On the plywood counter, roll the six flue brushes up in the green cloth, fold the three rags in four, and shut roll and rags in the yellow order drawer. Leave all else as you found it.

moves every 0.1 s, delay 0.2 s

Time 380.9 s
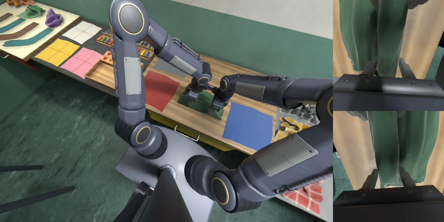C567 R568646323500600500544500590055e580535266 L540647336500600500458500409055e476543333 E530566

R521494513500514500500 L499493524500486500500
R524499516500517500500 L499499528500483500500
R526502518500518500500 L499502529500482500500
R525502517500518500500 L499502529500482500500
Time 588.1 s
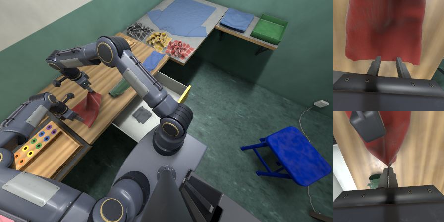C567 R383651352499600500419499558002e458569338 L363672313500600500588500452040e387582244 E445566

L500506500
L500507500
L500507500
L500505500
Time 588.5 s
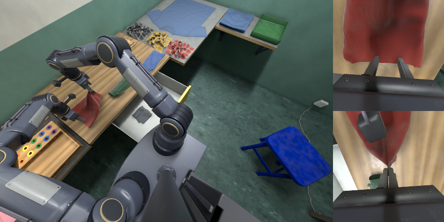C567 R383651352499600500419499558002e458569338 L363675313500600500588500452048e387584245 E445566

L501503500
hold
hold
L501500500500500500496
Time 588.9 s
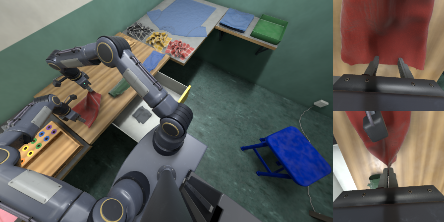C567 R383651352499600500419499558002e458569338 L363676313500600500588500452048e387585245 E445566

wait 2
L501500499500500500505
L501500499500500500505
L501500499500500500505
L501500499500500500505
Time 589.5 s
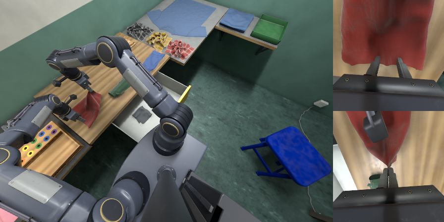C567 R383651352499600500419499558002e458569338 L363676313500600500588500452039e387585245 E445566

L501500499500500500505
L501500499500500500505
L500500499500500500505
L500500499500500500505
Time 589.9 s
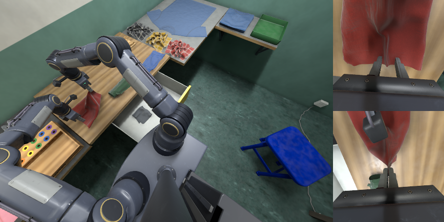C567 R383651352499600500419499558002e458569338 L363676313500600500588500452030e387585245 E445566

L501500499500500500505
L501500499500500500505
L501500499501500500505
L501500499501500500505
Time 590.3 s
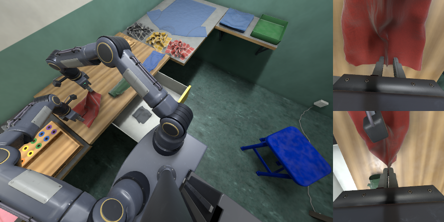C567 R383651352499600500419499558002e458569338 L363676313500600500588500452020e387585245 E445566

L501500499500500500505
L501500500500500500505
L500500500500500500505
L501500500500500500505
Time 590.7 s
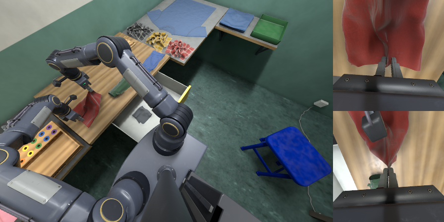C567 R383651352499600500419499558002e458569338 L363676313500600500588500452011e387585245 E445566

L501500499500500500505
L501500499500500500505
L501500499500500500505
L501500500500500500505
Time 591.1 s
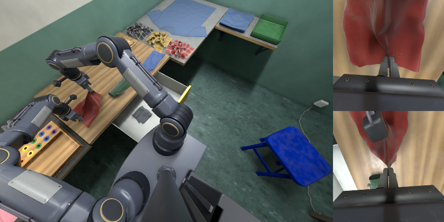C567 R383651352499600500419499558002e458569338 L363676313500600500588500452003e387585245 E445566

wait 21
L500500499500500500492
hold
hold
hold
hold
hold
hold
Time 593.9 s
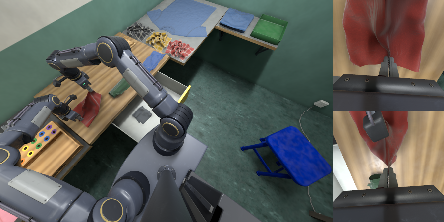C567 R383651352499600500419499558002e458569338 L363676313500600500588500452003e387585245 E445566

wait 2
R501499499 L501498499
R502498499 L500496498
R503497498 L500492497e498499496
R503496497500499500500 L499487496500501500500
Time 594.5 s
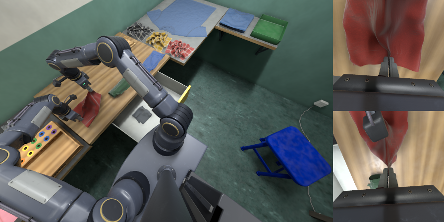C567 R384650352500600500419500558002e458569338 L363676313500600500588500452003e387584245 E445566

R504495496 L498482494
R506494495500499500500 L498477492500501500500
R508493494500499500500 L500473490500502500500
R510492493 L501471487500502500500
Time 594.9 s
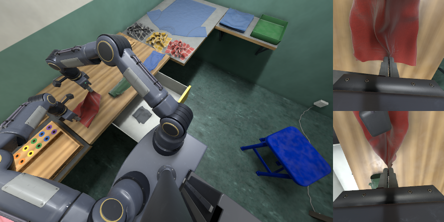C567 R385649351500600500418500557002e460567338 L362669311500600500587500451003e386581242 E445566

R512490491 L501468484500503500500
R514490489 L503467482500503500500
R516490488 L506468481500504500500
R518491487 L509469480500504500500
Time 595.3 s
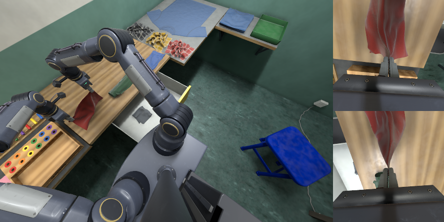C567 R390646348500600500418500557002e464561338 L363657305500600500585500447003e387571234 E445566

R524491483498500498500 L516473478498503497500
R529493479496500495500 L522479477496502495500e503487482
R530495480496500494500 L525485479496501495500
R528497481497500495500 L524489480496501495500
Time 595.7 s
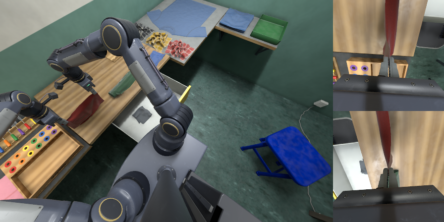C567 R399642341502600498418503557002e470554338 L369646296503600498583496444003e389563226 E445566

R525497484497500496500 L521491483497501495500
R521497487497500496500e509496502 L518492485497501496500
R517498490498500496500e507498503 L514494488498501497500
R512499492 L511495491
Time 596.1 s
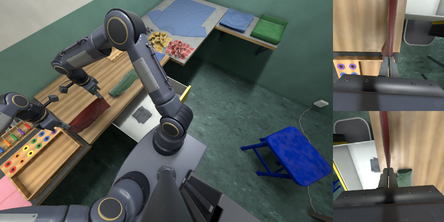C567 R409641334509599493418511557002e475550337 L377642289509599494581489443003e391558221 E445566

R507499495499500499500 L506497494499500499500
hold
hold
hold
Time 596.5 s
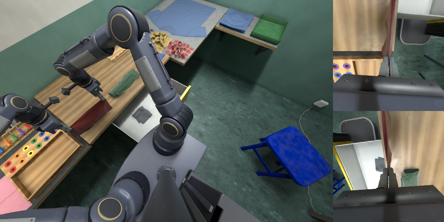C567 R412641332511599492419514557002e477550338 L380640287511599492581486443003e392557219 E445566

hold
hold
hold
hold
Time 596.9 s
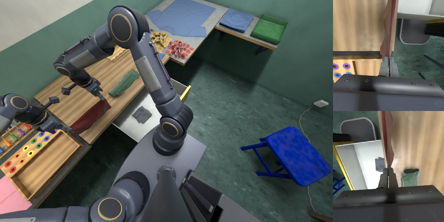C567 R412641332511599492419514557002e477550338 L380641287511599492581486443003e392557219 E445566

hold
hold
hold
hold
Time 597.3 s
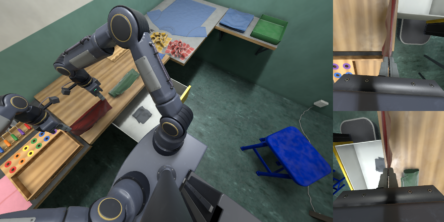C567 R412641332511599492419514557002e477550338 L380641287511599492581486443003e392557219 E445566

hold
hold
hold
hold
